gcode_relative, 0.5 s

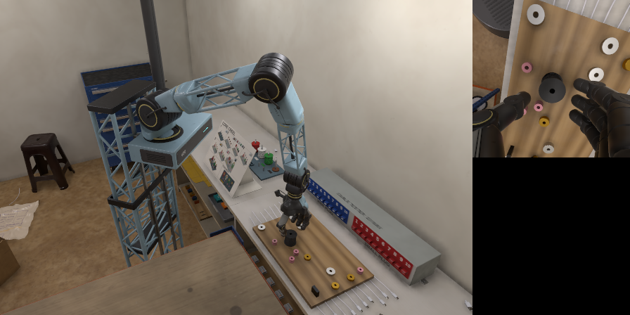R 595 69 113, -1 1 -100, 51 86 0, 68, tips 0 -47 176, 30 45 178, 0 45 178, -30 44 178. Base. Camera 758 -1016 1156, -30 79 -53, 94 34 -2

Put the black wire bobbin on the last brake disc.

G91 G1 X0.0 Y-0.8 Z-9.4 A0.0 B0.0 C0.0 S69.0
